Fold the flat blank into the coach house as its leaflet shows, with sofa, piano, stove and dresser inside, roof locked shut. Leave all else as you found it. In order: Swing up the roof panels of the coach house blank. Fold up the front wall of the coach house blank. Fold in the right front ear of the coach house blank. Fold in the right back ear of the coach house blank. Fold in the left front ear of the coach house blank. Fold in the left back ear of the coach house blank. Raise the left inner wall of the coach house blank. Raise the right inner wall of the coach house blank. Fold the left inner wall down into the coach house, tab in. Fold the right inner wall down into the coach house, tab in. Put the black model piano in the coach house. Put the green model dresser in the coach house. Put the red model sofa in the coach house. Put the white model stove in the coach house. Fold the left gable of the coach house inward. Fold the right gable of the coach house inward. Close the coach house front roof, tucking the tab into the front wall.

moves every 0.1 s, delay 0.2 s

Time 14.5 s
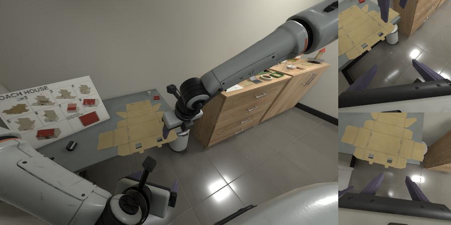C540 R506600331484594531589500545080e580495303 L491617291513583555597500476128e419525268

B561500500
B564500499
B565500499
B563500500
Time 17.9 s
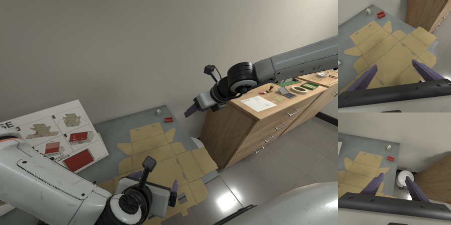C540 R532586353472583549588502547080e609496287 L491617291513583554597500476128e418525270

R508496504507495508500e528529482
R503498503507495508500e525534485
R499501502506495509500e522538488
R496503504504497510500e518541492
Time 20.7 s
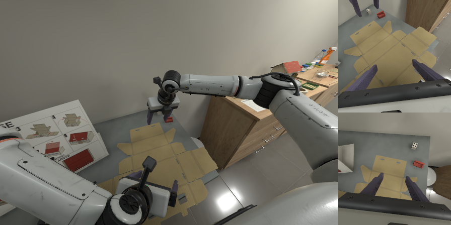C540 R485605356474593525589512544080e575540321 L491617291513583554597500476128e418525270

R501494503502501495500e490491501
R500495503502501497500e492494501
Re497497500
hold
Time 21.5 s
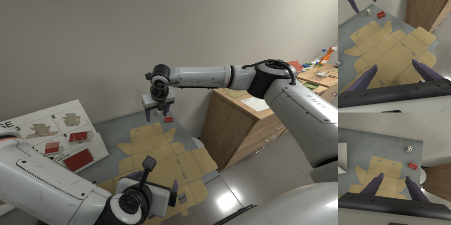C540 R485601358485594531590500544080e568533322 L491617291513583554597500476128e418525270

R488517517 L500518501500500500471
R479529528 L500527501
R473536536 L499531501500500500468e506522505
R473537537 L500526501
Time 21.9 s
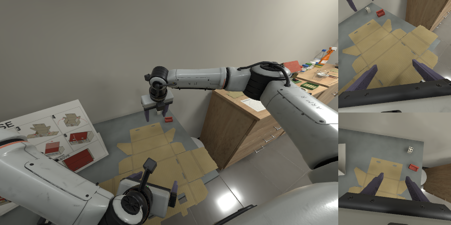C540 R481606363485594530590500544080e561537322 L491622291513583554597500476128e419531272

R475534535501499500500 L500518500
R479527529 L500513500
R485519520502500500500 L500509500
R490512513 L500508500
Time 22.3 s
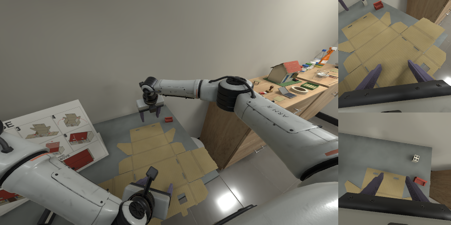C540 R471620376485594529590500544080e546545321 L491632291513583554597500476096e420537273

R494508509
R496505506
hold
hold
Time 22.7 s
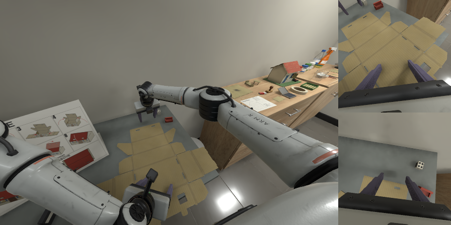C540 R466626383485594530590500544080e534550317 L491633292513582555597500476096e420539273

hold
hold
hold
R500500502
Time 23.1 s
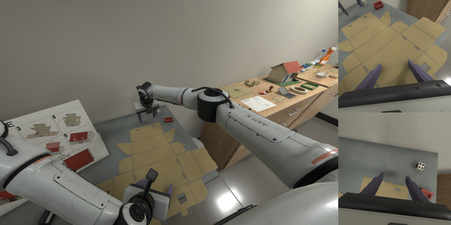C540 R465627383485594531590499544080e534550317 L491633292513582556597500476096e420539273

hold
hold
hold
R501510500 L500509501
R502519499 L499509501
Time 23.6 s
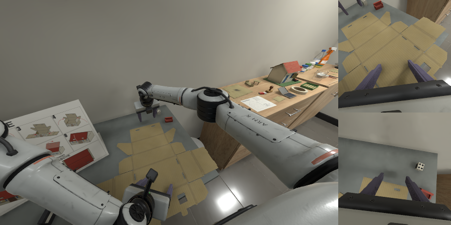C540 R465627384485594531590500544080e533550317 L491633292513582555597500476096e420539273

R501521499
R501516498
R502509496
R503503495
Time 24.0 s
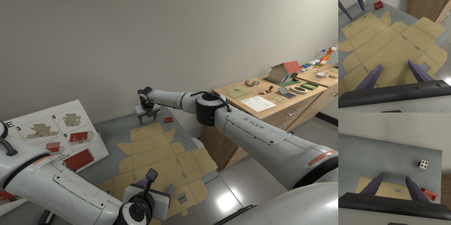C540 R466634383485594531590500544080e533553316 L491633292513582555597500476096e420539273

R502501495
R501500497
R501499498499500500500
R501496498498500501500
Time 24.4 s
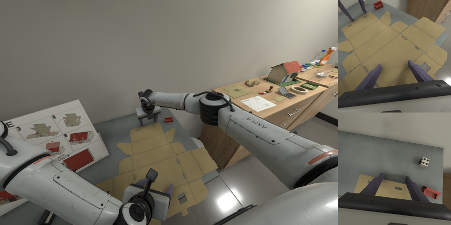C540 R467635381485594532590499544079e536554317 L491633292513582555597500476096e420539273

R501495498497500503500
R501495498497499504500
R501495498496499505500
R501493497496499506500
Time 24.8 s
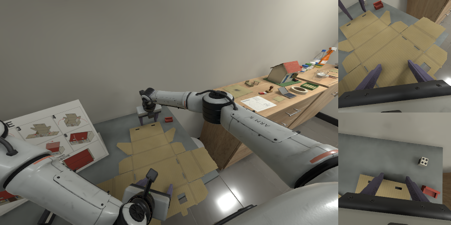C540 R467633381482594530590503543080e538553318 L491633292513582555597500476096e420539273

R501493497496499506500
R500492497496499505500
R500494497498503503500
R500495498499507501500
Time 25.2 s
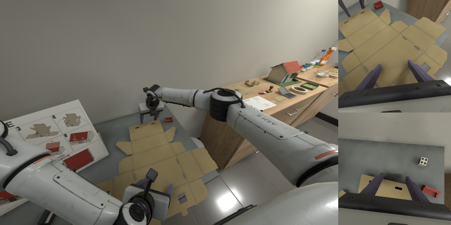C540 R467629380473593526589514543080e544552320 L491633292513582555597500476096e420539273

R501493499498507501500
R503492500498507502500
R504487498496505504500
R504481496494502506500
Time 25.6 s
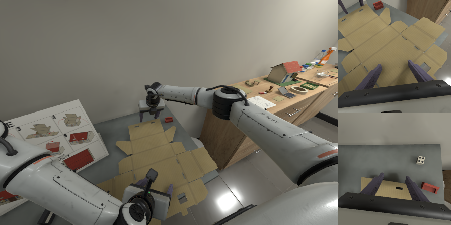C540 R467625380473592527592517535079e547551321 L491633292513582555597500476096e420539273

R504474493494500506500 L499509502
R505469490493498505500
R506466484493491502500
R508465479495482499500
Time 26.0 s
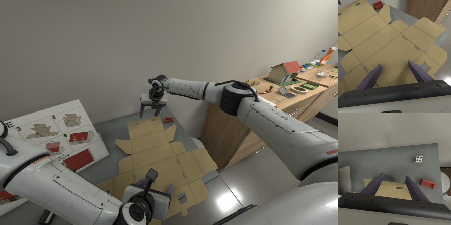C540 R469615379466591521591527531079e553548322 L491633292514582555597500476096e420539273

R511466473496473495500
R515467468498466491500
R518469464500462489500
R522472462501461488500
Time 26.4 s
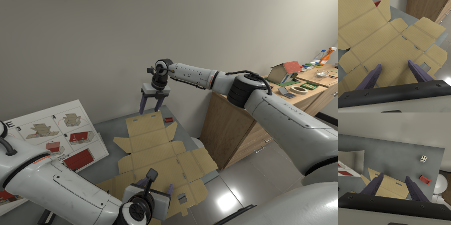C540 R473599368465594504577526558079e558542323 L491633292514582555597500476096e420539273

R526474461502461489500
R528477461503461490500
R530481463504461491500
R530484465506462491500
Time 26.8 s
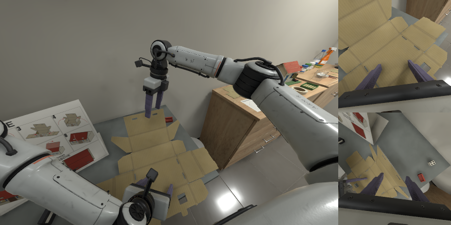C540 R485585349485599492526512596080e562532322 L491633292514582555597500475096e420539273

R528487468507466492500
R525490470506471494500e518488496
R521491470503480496500
R517492469500489498496
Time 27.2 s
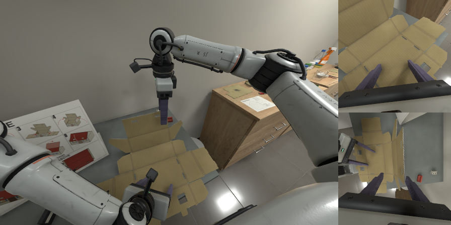C540 R496579336497600499479500598080e568528321 L491633292514582555597500475096e420538273

R515496467498495499500
R515500463498499499490
R515504462
R514507464499500500489
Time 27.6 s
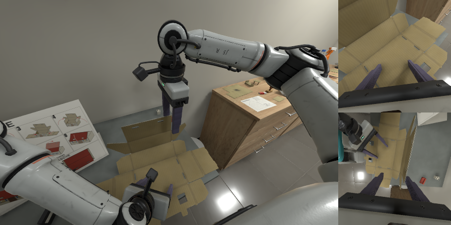C540 R504576321500600501464499593080e576525320 L491633292514582555597500475096e420538273

R511509469498500500500
R507509479498500500509
R498505503497500504500
R489501528495500509526
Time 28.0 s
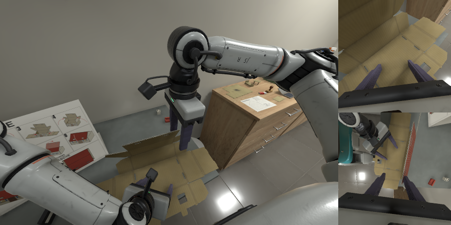C540 R509579306499600501464499593066e582526318 L491633292514582555597500475096e420538273

R483504543494500512500e514512497
R482511549494500514534
R483519550494500515500
R483527548495500515503
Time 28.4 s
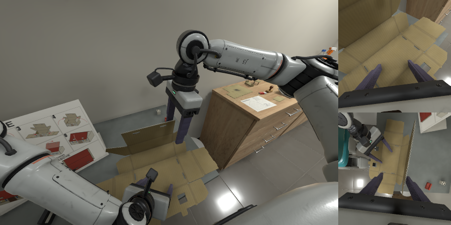C540 R504580318485599494464500593093e587530317 L491633292514582555597500475096e420538273

R485537540496500513500
R489545530497500511496
R494549516498501507500
R499550503500501502488
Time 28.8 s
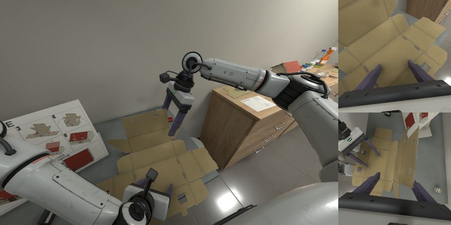C540 R497593336466593486464501593104e589540317 L491633292514582555597500475096e420538273

R502544495
R503535491
R502521494
R500509498
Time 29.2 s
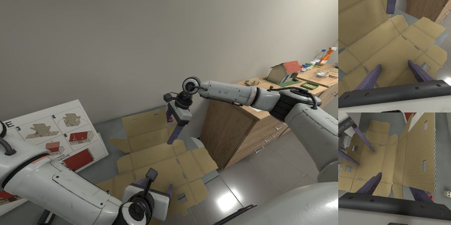C540 R498614336462591485465500594092e592551315 L491633292514582555597500476096e420538273

hold
hold
R499499503500499500460
R499496504500500500460
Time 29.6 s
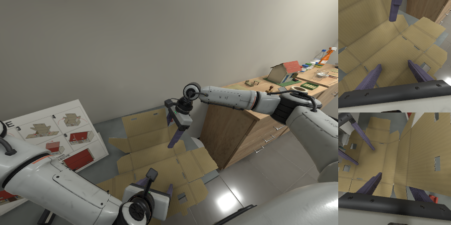C540 R498616335462591486465500594092e592552315 L491633292514582555597500476096e420538273

R500494500500500500460
R502494494
R504496490500500500460
R504497491500500500460
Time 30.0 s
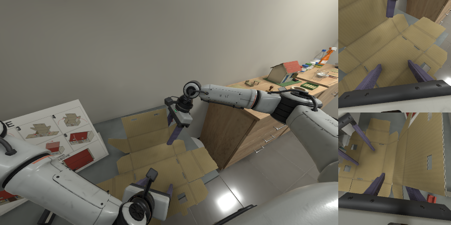C540 R498614335462591485464500593058e592551315 L491633292514582555597500476096e420538273

R502498496500500500460
R500499501500500499470
R500500502
R500498500500500500500
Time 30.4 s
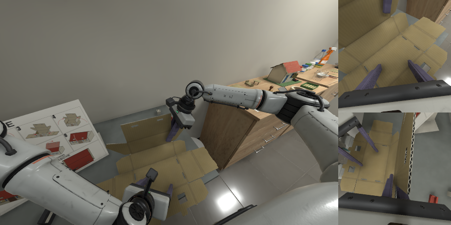C540 R499612332462591485464500593003e594550314 L491633292514582555597500476096e420538273

R503495493e505494498
R505492486
R507492482
R508494481 L499509501
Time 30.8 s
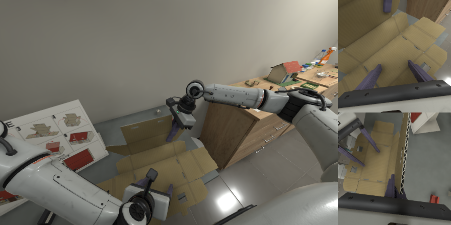C540 R500611329462591486464500593002e597549313 L491633292513582555597500476096e420539273

R508497480
R508500479
R508503479499500500500
R508505478500500501500
